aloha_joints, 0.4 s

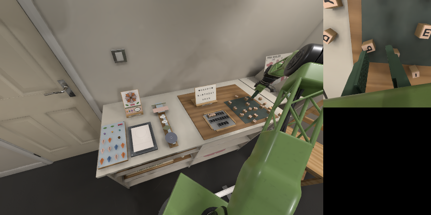R joints 5 55 68 0 57 -73, 1058 -80 51, -1 1 -100, -93 37 1, 33. Torso joints 565. Base. Camera 9 236 687, 59 36 -73, 52 -85 0
[0.081, 0.959, 1.187, 0.006, 1.001, -1.275, 0.32, 0.565, 0.000, 0.000, 0.000]

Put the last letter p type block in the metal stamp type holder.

[0.087, 0.988, 1.138, -0.003, 1.015, -1.354, 0.32, 0.565, 0.000, 0.000, 0.000]
